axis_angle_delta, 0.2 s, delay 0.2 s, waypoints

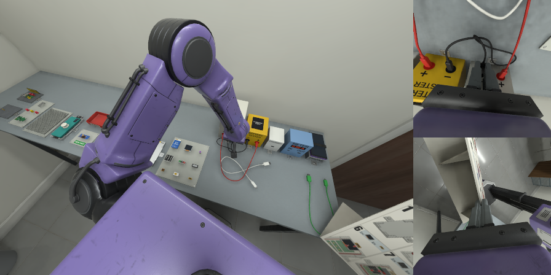R 375 -595 283, -47 17 -87, -81 30 50, 2. L 510 128 51, 37 10 -92, -25 97 0, 11. Base. Head 32 56. Camera 109 37 652, 47 30 -83, 53 -85 0

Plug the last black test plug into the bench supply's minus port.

right position: 0.1 0.1 0.1; rotation: 0.00 -0.42 0.91 0.1; gripper: 0.0
left position: 0.9 0.3 0.0; rotation: 0.02 -1.00 -0.05 0.3; gripper: 0.0
base: 0.0 0.0 0.0
head: -0.8 -0.3
